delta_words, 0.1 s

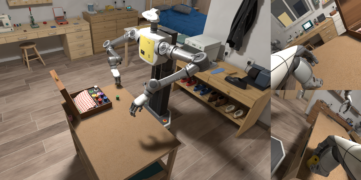R -154 1018 1507, 0 100 0, 40 0 -92, 24, tips 15 29 134, 25 69 136, 7 69 135, -11 64 131. L 25 861 917, -11 99 0, 78 9 62, 50, tips 13 -18 134, 25 -83 136, 7 -83 135, -11 -84 131. Base. Camera 1054, 1 59 81, 100 -2 0

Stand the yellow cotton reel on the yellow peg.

R up 10 close 15t501509498i499493498m500498499r500501500 L right 0 open 1t500500500i501500500m500499500 B500500500
